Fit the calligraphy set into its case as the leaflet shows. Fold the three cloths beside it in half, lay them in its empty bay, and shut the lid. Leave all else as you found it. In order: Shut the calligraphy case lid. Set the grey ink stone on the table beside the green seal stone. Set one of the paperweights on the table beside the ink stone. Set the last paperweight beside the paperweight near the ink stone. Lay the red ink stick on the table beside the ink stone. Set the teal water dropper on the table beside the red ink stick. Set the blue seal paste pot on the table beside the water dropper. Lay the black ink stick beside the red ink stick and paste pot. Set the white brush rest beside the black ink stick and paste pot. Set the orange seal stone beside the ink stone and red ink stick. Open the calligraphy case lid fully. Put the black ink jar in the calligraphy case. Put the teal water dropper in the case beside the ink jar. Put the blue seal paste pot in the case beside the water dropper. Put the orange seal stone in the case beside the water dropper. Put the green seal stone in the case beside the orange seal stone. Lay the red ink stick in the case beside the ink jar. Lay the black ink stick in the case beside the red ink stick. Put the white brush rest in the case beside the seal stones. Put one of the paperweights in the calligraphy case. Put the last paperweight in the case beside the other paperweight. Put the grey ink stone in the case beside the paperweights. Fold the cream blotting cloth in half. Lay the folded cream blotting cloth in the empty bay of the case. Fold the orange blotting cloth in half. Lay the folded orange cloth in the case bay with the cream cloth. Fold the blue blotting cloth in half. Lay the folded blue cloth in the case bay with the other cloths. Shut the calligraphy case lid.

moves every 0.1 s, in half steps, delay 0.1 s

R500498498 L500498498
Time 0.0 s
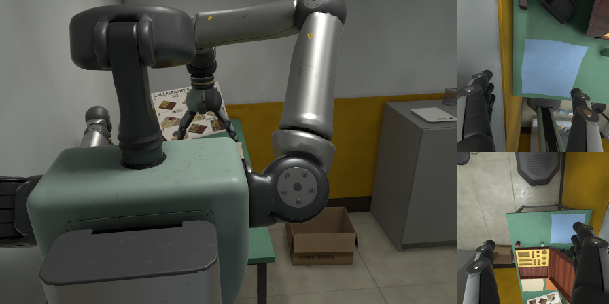C525 R480600486500600500400500492126t500425645i523574647m500574647r477574647e541518440 L391657537500600501600500507126t500576645i523426647m500426647r477426647e397631451

L502488500506500501500
L504480501510500500500
L502486498
hold
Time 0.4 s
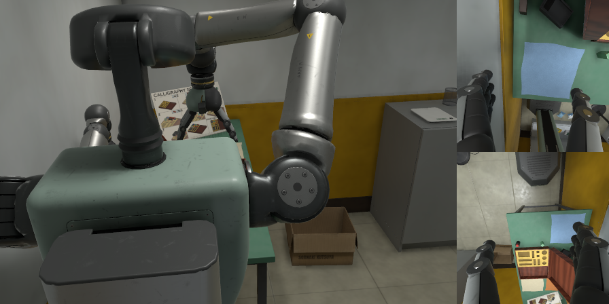C525 R480600486500600500400500492126t500425645i523574647m500574647r477574647e541518440 L391654537500600505600499507126t500576645i523426647m500426647r477426647e397632451

R501500496
hold
hold
hold
L500486500508500501500
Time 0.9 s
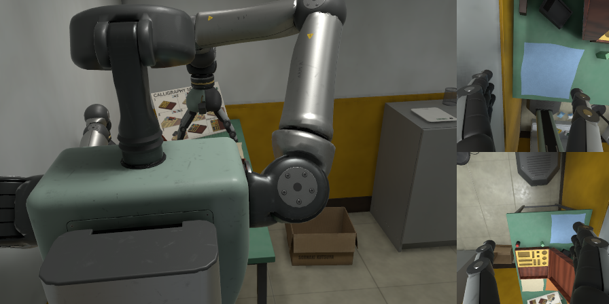C525 R480600486500600500400500492126t500425645i523574647m500574647r477574647e541518440 L391654537500600505600499507126t500576645i523426647m500426647r477426647e397632451

L501472506518500503500
L502460511526500502500
L502452512530500501500
L501446516534500502500
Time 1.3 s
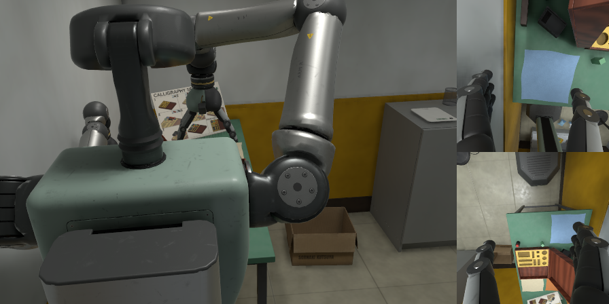C525 R480600486500600500400500492126t500425645i523574647m500574647r477574647e541518440 L391649539499599517600500507126t500576645i523426647m500426647r477426647e397634449

L503446517534500503500
L502446523534500503500
L502452527530500503500
L501468518520500501500
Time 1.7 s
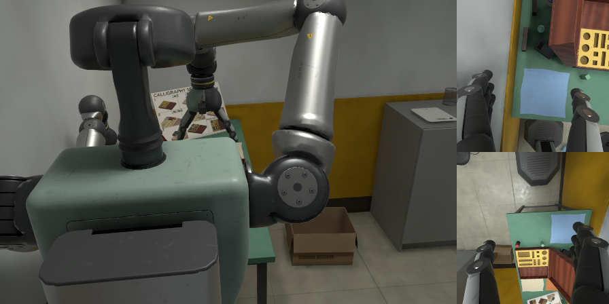C525 R480600486500600500400500492126t500425645i523574647m500574647r477574647e541518440 L391638544497591541600500507126t500576645i523426647m500426647r477426647e397638447

hold
hold
L501498496
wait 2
L501498496
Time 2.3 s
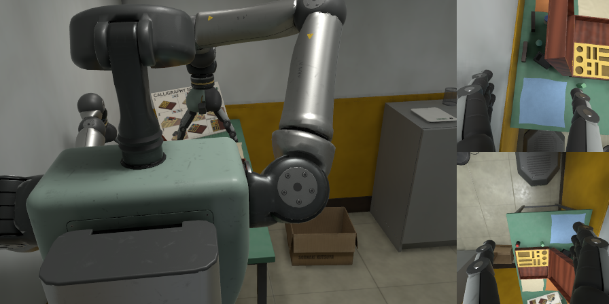C525 R480600486500600500400500492126t500425645i523574647m500574647r477574647e541518440 L392634547496587549600500507126t500576645i523426647m500426647r477426647e397638447

hold
L501496496
hold
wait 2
L498476522516500501500
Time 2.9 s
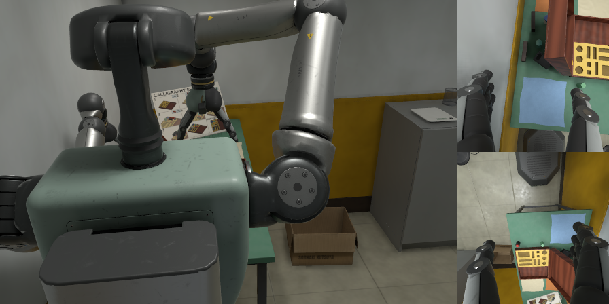C525 R480600486500600500400500492126t500425645i523574647m500574647r477574647e541518440 L392633547496587549600500507126t500576645i523426647m500426647r477426647e397638447

L497454546530500501500
L497444554534500502500
L499444555534500503500
L499442557534500503500
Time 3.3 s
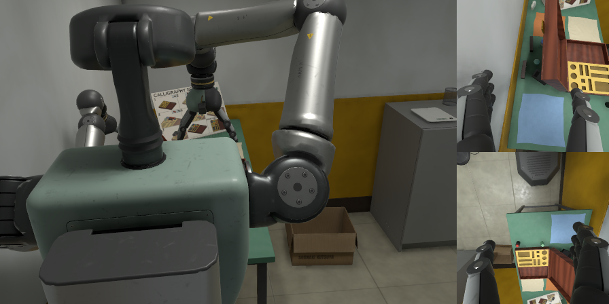C525 R480600486500600500400500492126t500425645i523574647m500574647r477574647e541518440 L391624557495576565600500507126t500576645i523426647m500426647r477426647e398637448

L499444555534500502500
L499456542528500501500
L500472526520500501500
L500482512
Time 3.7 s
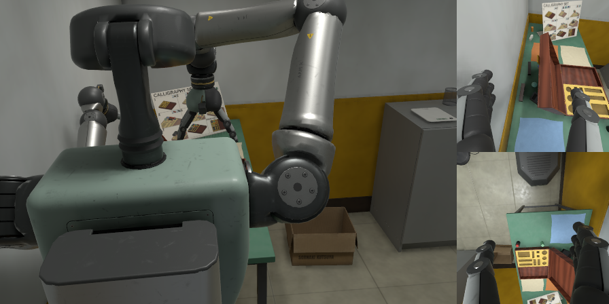C525 R480600486500600500400500492126t500425645i523574647m500574647r477574647e541518440 L391613569494558581600500507126t500576645i523426647m500426647r477426647e400634450

hold
hold
hold
L501506504503500496500t500496500i500504500m500504500r500504500e498500500
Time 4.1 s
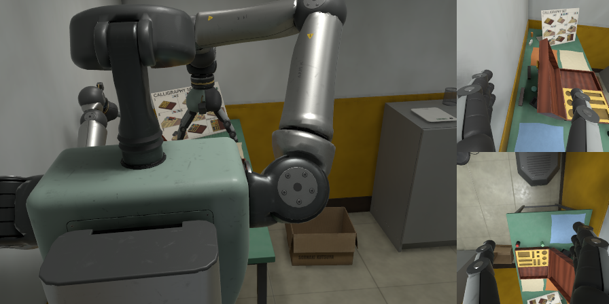C525 R480600486500600500400500492126t500425645i523574647m500574647r477574647e541518440 L391612570494558582600500507126t500576645i523426647m500426647r477426647e400634450

L502514512503500492500t500493500i500507500m500507500r500507500e506500499
L503520519506498489500t500490500i500509500m500510500r500510500
L508522524507498485500t500490500i500510500m500510500r500510500
L508526526507500483500t500491500i500510500m500510500r500510500
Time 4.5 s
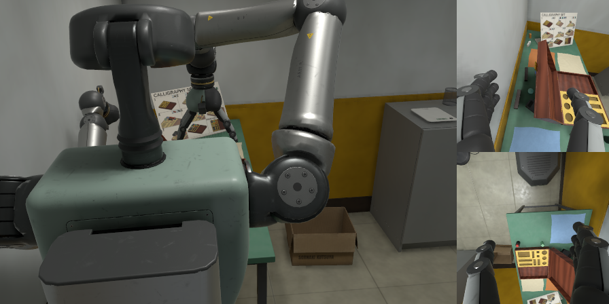C525 R480600486500600500400500492126t500425645i523574647m500574647r477574647e541518440 L391616573497555583599493508115t500567645i523435647m500435647r477435647e402634450

L508524528509500483500t500492500i500511500m500510500r500510500
L508526528509498483500t500494500i500511500m500511500r500511500
L506524525507498485500t500494500i500511500m500511500r500511500
L505518517506500489500t500493500i500511500m500511500r500511500
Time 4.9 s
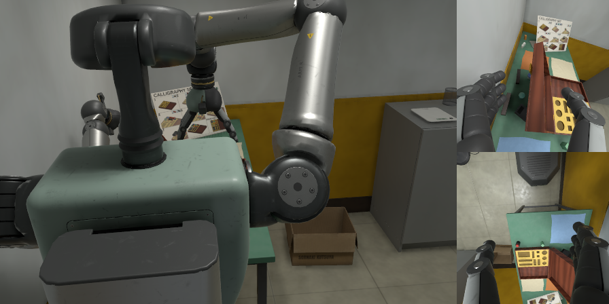C525 R480600486500600500400500492126t500425645i523574647m500574647r477574647e541518440 L393622580504551586598480508093t500559646i523448647m500448647r477448647e408633450

L504512513504500490500t500492499i500504500m500504500r500504500
L503506505t500491499i500504500m500504500r500504500
Lt500491500
Lt500498500i500504500m500504500r500504500
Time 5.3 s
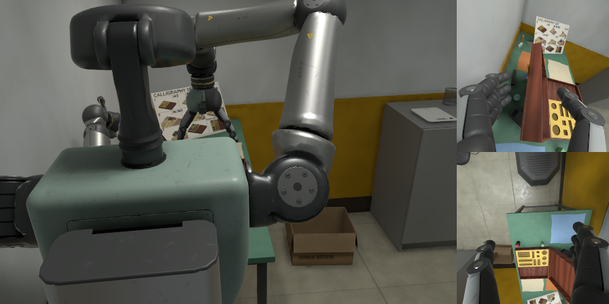C525 R480600486500600500400500492126t500425645i523574647m500574647r477574647e541518440 L394624583506549587596474507077t500550645i523455647m500455647r477455647e410632451

Lt500501500i500501500m500501500r500501500
Lt500499500
Li500501500m500501500r500501500
L498498498t500490500i500505500m500505500r500505500
L496498497t500499500i500500499m500500499r500500499
Lt500499500i500499500m500499500r500499500
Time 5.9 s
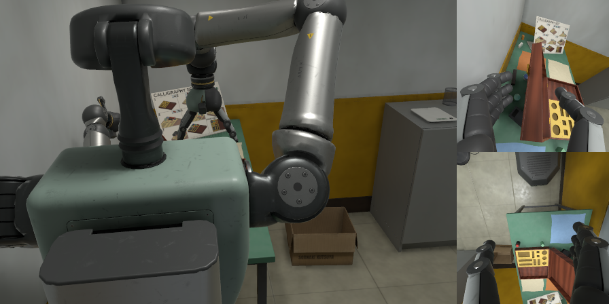C525 R480600486500600500400500492126t500425645i523574647m500574647r477574647e541518440 L394624583506549587596474507068t500545645i523459647m500459647r477459647e410632451

Lt500501500
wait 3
L499498496
hold
L497498495 B501499500
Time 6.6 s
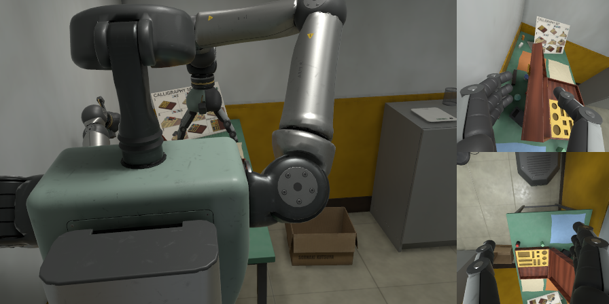C525 R480600486500600500400500492126t500425645i523574647m500574647r477574647e541518440 L393624583506549587596474507070t500545645i523457647m500457647r477457647e410632451

L497498495 B501498500
L495498495 B502498499
L495498493 B502498499
L495498493 B502497499
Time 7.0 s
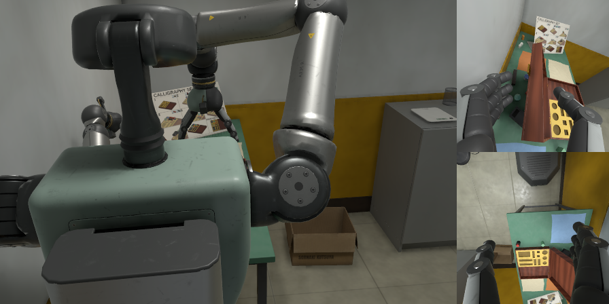C525 R481600486500600500400500493126t500425645i523574647m500574647r477574647e542518441 L393624583507549587596474507070t500545645i523457647m500457647r477457647e410632451

L493498493 B502497500
L491496491 B502497500
L491498491 B502496499
L491498491 B503496499
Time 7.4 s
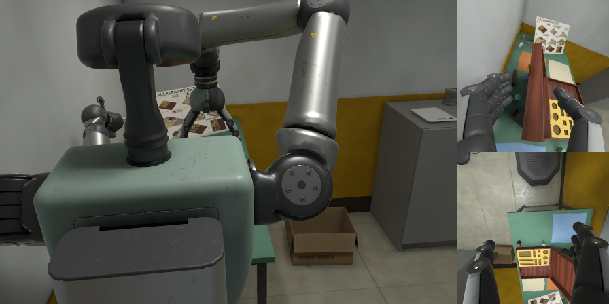C525 R483600487500600500400500493126t500425645i523574647m500574647r477574647e544518442 L393625583507549587596474507070t500545645i523457647m500457647r477457647e412633452

L491496491502498500500 B503496499
L489496490 B503495499
L486498488 B503495499
L488498488 B504495499
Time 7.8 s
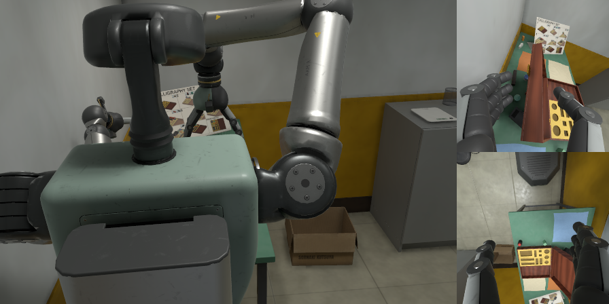C525 R485600489500600500400500493126t500425645i523574647m500574647r477574647e546518443 L393624583506548588596474507070t500545645i523457647m500457647r477457647e414634453

L486498488 B504494499
L486498488 B504494499
L486498488 B505494499
L484498485 B505493498
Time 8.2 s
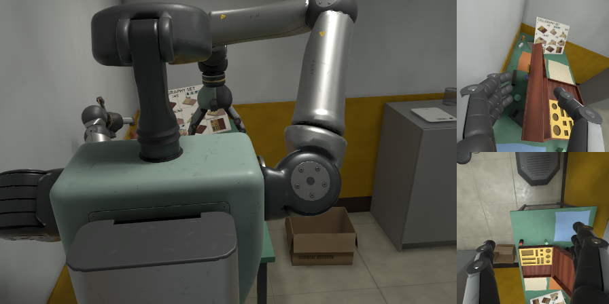C525 R487600491500600500400500493126t500425645i523574647m500574647r477574647e548518444 L393624583506548587596474507070t500545645i523457647m500457647r477457647e416635454

L482498485 B505493498
L484498485 B505493499
L480496485500498500500 B505492499
L480498485 B505492499
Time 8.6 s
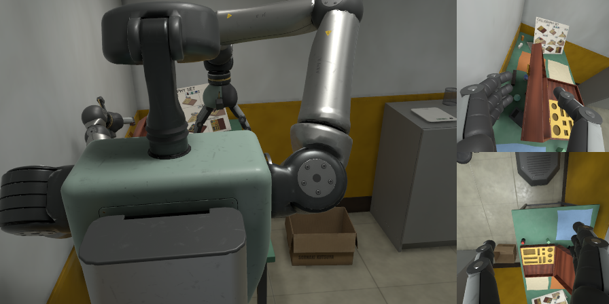C525 R491600493500600500400500494126t500425645i523574647m500574647r477574647e551518447 L393624583506548588596474507070t500545645i523457647m500457647r477457647e419636456

L483498483 B506492498
L479496482 B507492498
L478498484 B506491498
L479498482 B506491498
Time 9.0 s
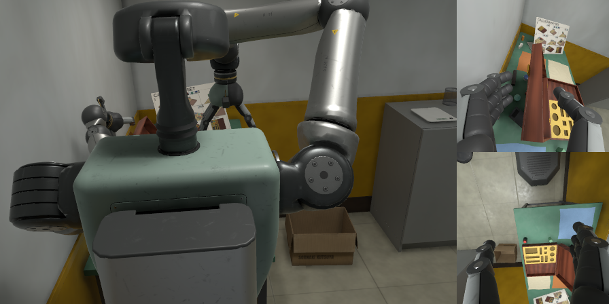C525 R495600496500600500400500494126t500425645i523574647m500574647r477574647e555518449 L393624583506548587596474507070t500545645i523457647m500457647r477457647e423637458

L477498478500498500500 B507490498
L477496480 B507490498
L475498482 B507490498
L477498482 B507490498
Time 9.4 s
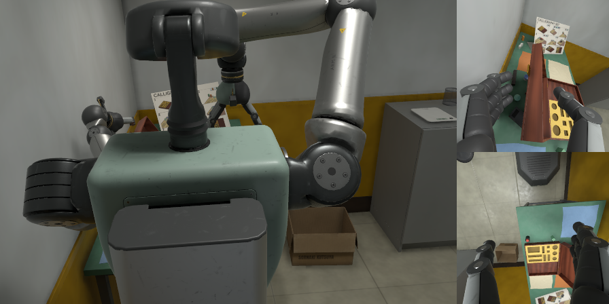C525 R500600499500600500400500495126t500425645i523574647m500574647r477574647e559518452 L393624583506548587596474507070t500545645i523457647m500457647r477457647e428638461

L475498480 B507490498
L473496477 B507489498
L473496477500498500500 B508489498
L475496480 B508489498
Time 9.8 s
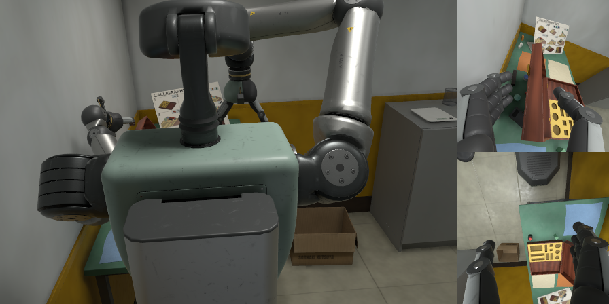C525 R505600502500600500400500496126t500425645i523574647m500574647r477574647e564518454 L393624583507548587596474507070t500545645i523457647m500457647r477457647e433638464

L475498480 B508489497
L471498477 B508488497
L471496477 B508488498
L471496477500498500500 B508488498
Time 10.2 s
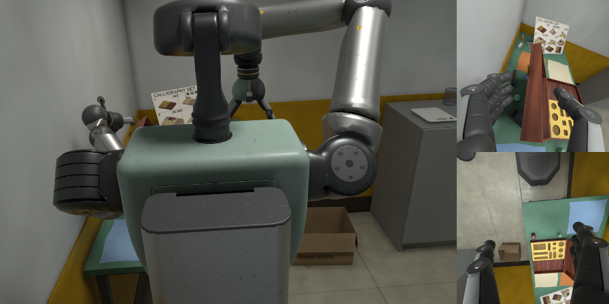C525 R511600506500600500400500496126t500425645i523574647m500574647r477574647e570518458 L394624583507548587596474507070t500545645i523457647m500457647r477457647e439638468

L470500475 B509488497
L467498476 B509487497
L469498477 B509487498
L469498477500498500500 B509487498
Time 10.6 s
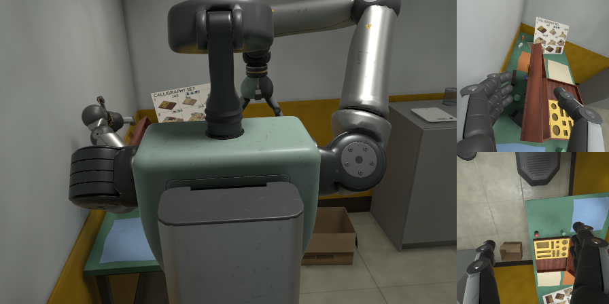C525 R518600510500600500400500497126t500425645i523574647m500574647r477574647e577518462 L394624583507548587596474507070t500545645i523457647m500457647r477457647e446637475

L468496474 B509487497
L468496474 B509487497
L468496474 B510487497
L470498475500498500500 B509487497
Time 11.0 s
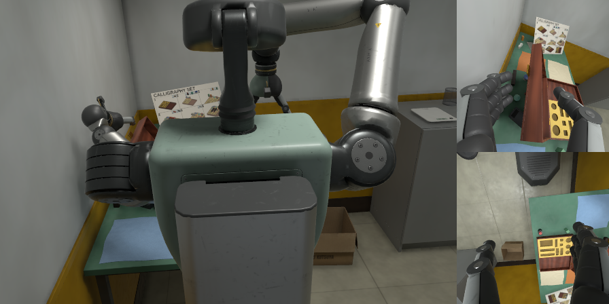C525 R524600513500600500400500498126t500425645i523574647m500574647r477574647e582518464 L394624583507548587596474507070t500545645i523457647m500457647r477457647e451635479

L466498474 B509486497
L468498473 B510486498
L468496473 B510486498
L466498474500498500500 B510486497
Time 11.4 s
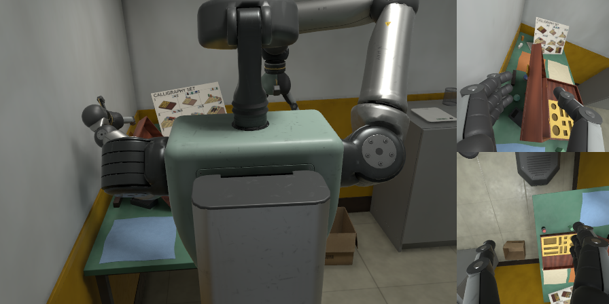C525 R531600517500600500400500499126t500425645i523574647m500574647r477574647e588518468 L394624583507548588596474507070t500545645i523457647m500457647r477457647e457633486

L466498474 B510486497
L468496474 B510486497
L464498472 B509486497
L462496472500498500500 B510486497
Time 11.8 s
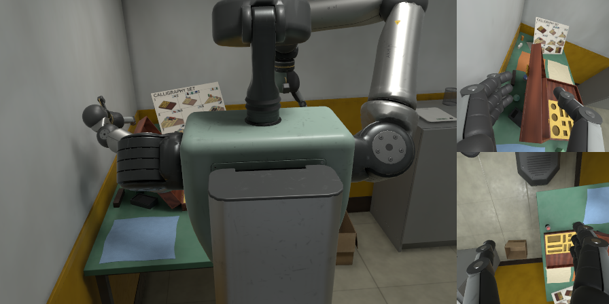C525 R538600522500600500400500500126t500425645i523574647m500574647r477574647e595518472 L394624583507548587596474507070t500545645i523457647m500457647r477457647e463630493

L466498472 B510486497
L468498474 B510486497
L464498472500498500500 B510485497
L464496472 B510485497
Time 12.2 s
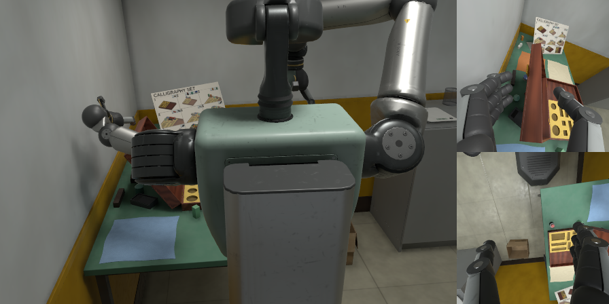C525 R545600526500600500400500501126t500425645i523574647m500574647r477574647e602518475 L394624583507548587596474507070t500545645i523457647m500457647r477457647e468626500

L464496472 B510485497
L466498472 B510486497
L466498472500498500500e472488508 B511485497
L466498474 B510486497
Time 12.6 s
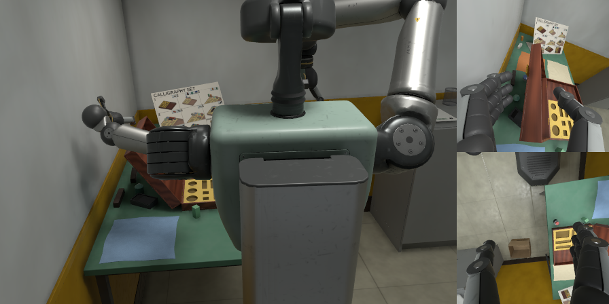C525 R553600530500600500400500501126t500425645i523574647m500574647r477574647e609518479 L394624583507548588596474507070t500545645i523457647m500457647r477457647e471623507

L464498472 B510485497
L468498473 B510486497
L466496470500498502500 B510486497
L466496472 B510486497
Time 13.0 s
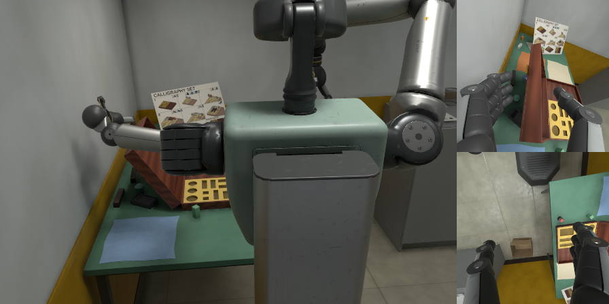C525 R560600534500600500400500502126t500425645i523574647m500574647r477574647e616518483 L394624583507548588596474507070t500545645i523457647m500457647r477457647e473619514

L464498472 B510485497
L468496474 B510486498
L468498473500498500500 B510486497
L468498473 B510486497
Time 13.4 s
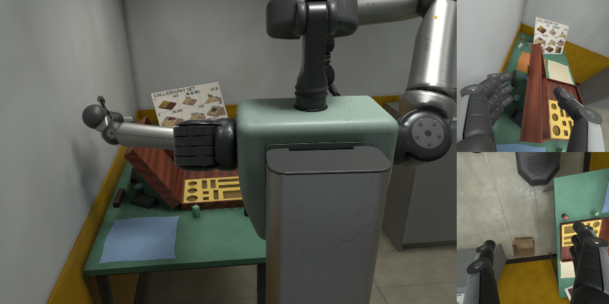C525 R568600539500600500400500503126t500425645i523574647m500574647r477574647e625518487 L394624583506548587596475507070t500545645i523457647m500457647r477457647e475616521

L468496474 B510486497
L466496472500498500500 B510486497
L468498473 B510486497
L468498474 B510486497
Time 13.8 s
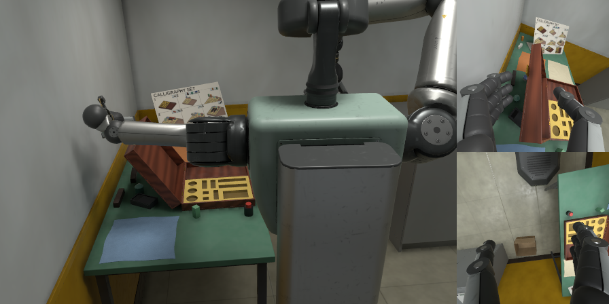C525 R575600542500600500400500504126t500425645i523574647m500574647r477574647e630518489 L395625583506548587596474507070t500545645i523457647m500457647r477457647e476614525

L468496474 B510486498
L470496475500498500500 B509487498
L470496473 B509487497
L470496475 B509487497
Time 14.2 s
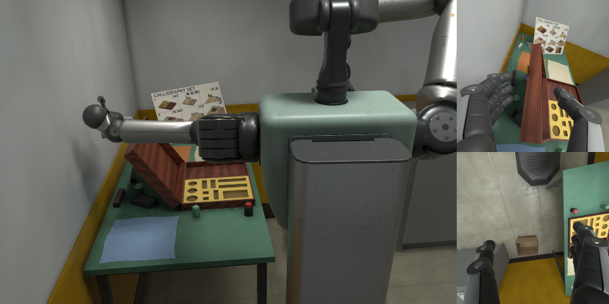C525 R582600546500600500400500505126t500425645i523574647m500574647r477574647e636518493 L394625583506548587596474507070t500545645i523457647m500457647r477457647e477613529

L470496475 B509486497
L472498475 B509487498
L472498475500498500500 B509487498
L472498475 B509488497
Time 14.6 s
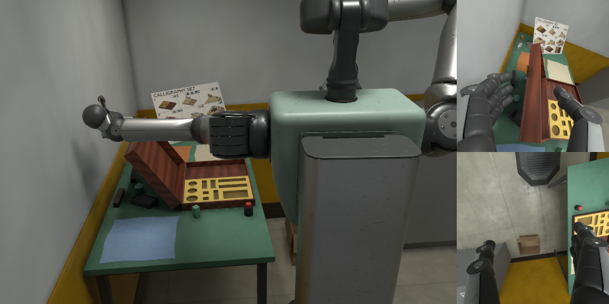C525 R590600550500600500400500506126t500425645i523574647m500574647r477574647e645518497 L395624583507548588596474507070t500545645i523457647m500457647r477457647e477611533

L472498475 B508488497
L471496477500498502500 B508488498
L473496477 B508488498
L474496475 B508488497
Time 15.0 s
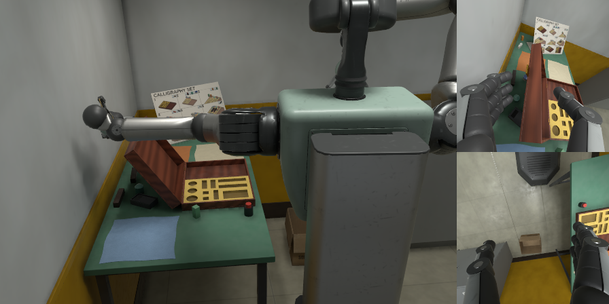C525 R595600552500600500400500506126t500425645i523574647m500574647r477574647e649518499 L395625583506548587596474507070t500545645i523457647m500457647r477457647e477611535

L475496478 B508488497
L475496478 B508489498
L475498478500498500500 B508489498
L473498479 B508489498
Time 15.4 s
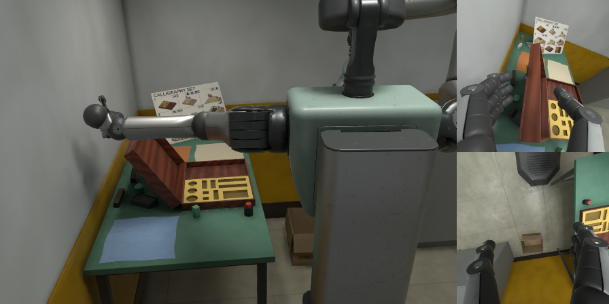C525 R602600555500600500400500507126t500425645i523574647m500574647r477574647e655518501 L395624583507548587597475507070t500545645i523457647m500457647r477457647e478610537

L475498480e473496490 B508489498
L479496478e473494490 B507490498
L479496478e475496490 B507490498
L477496480500498500500 B507490498
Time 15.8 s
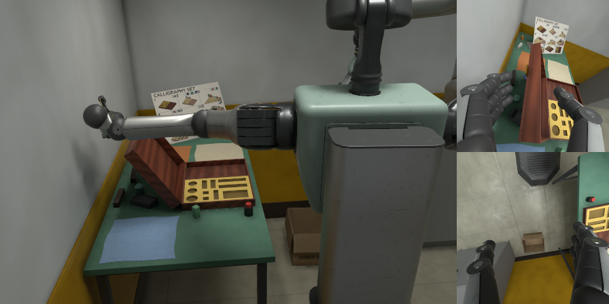C525 R607600558500600500400500508126t500425645i523574647m500574647r477574647e660518504 L395625583507548587596474507070t500545645i523457647m500457647r477457647e478609539

L479496482 B507491498
L481498483 B506491498
L479498480 B506491498
L479498480 B506491498
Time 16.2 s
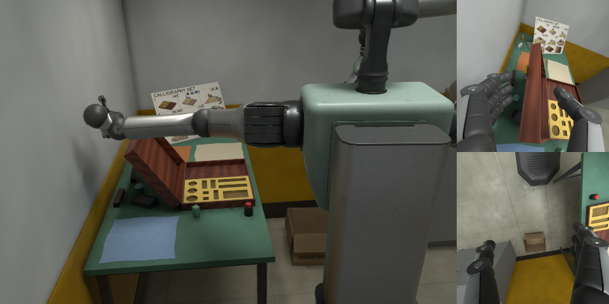C525 R612600560500600500400500508126t500425645i523574647m500574647r477574647e665518506 L395625583507548587596474507070t500545645i523457647m500457647r477457647e478608539

L483496483 B506491498
L484496485500498500500 B506492498
L484496483 B506493499
L482498485 B505493499
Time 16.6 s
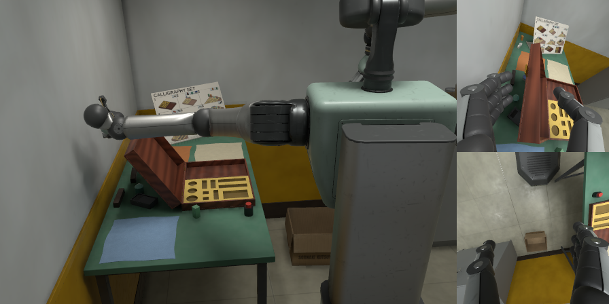C525 R617600562500600500400500509126t500425645i523574647m500574647r477574647e669518507 L395624583506548587596474507070t500545645i523457647m500457647r477457647e478608540

L484498487 B505492499
L486496484 B505493498
L488496484 B505493498
L488496488 B504494499
